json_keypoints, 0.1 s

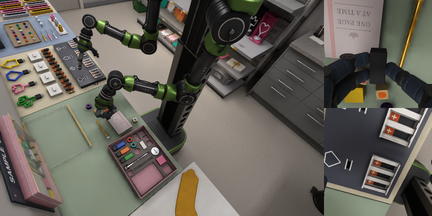R 422 -361 958, 0 0 -100, -87 -50 0, 126, tips 0 -75 146, 12 74 147, -12 74 147. L 475 36 921, 0 0 -100, 99 15 0, 16, tips 0 16 145, 12 -17 146, -12 -15 147. Base. Camera 612 554 1730, -43 -41 -80, -83 54 16
{"right": {"points": [422.0, -360.7, 1077.8, 484.9, -324.1, 957.7, 358.4, -397.2, 958.0], "thumb": [0.0, -75.0, 145.5], "index": [11.5, 73.7, 146.7], "middle": [-11.5, 73.7, 146.7]}, "left": {"points": [475.2, 36.4, 1040.6, 493.0, 38.9, 920.6, 457.8, 33.5, 920.5], "thumb": [0.0, 16.5, 145.3], "index": [11.5, -16.9, 146.4], "middle": [-11.5, -15.4, 146.9]}, "base": [0.0, 0.0, 0.000]}

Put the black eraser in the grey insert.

{"right": {"points": [422.1, -360.5, 1077.9, 484.9, -324.0, 957.6, 358.4, -397.1, 958.2], "thumb": [0.0, -74.8, 145.6], "index": [11.5, 73.6, 146.8], "middle": [-11.5, 73.6, 146.8]}, "left": {"points": [435.9, 106.2, 1041.1, 446.4, 107.2, 921.1, 425.6, 104.8, 921.0], "thumb": [0.0, 8.7, 142.7], "index": [11.5, -11.0, 144.5], "middle": [-11.5, -7.1, 144.0]}}
